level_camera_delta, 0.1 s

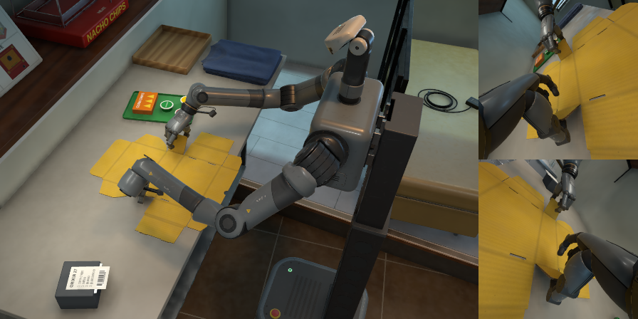R -217 1285 1392, -17 99 -3, -66 -13 -74, 31, tips 17 14 108, 27 79 110, 6 44 75, -13 40 67. L -311 1284 1140, -11 98 14, -1 14 -99, 31, tips 17 -13 108, 27 -79 110, 6 -44 75, -13 -40 67. Base. Camera 2205, 2 70 71, 100 -2 0

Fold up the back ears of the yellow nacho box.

R488483473489503510499t500500500i500500500m500500499r500500499 L509482528516497501499t500500500i500500500m500500499r500500499 B500500500
